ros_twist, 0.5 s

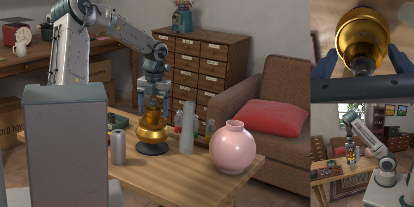R 506 -296 927, 0 1 -100, -61 -80 0, 85. Base. Camera -781 -8 1460, 91 -21 -36, -21 -98 3

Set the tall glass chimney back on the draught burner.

twist: {linear: {x: -0.001, y: -0.007, z: 0.147}, angular: {x: 0.00, y: 0.00, z: 0.17}}
gripper: {position: 0.085}
cmd_vel: {linear: {x: 0.000, y: 0.000}, angular: {z: 0.000}}
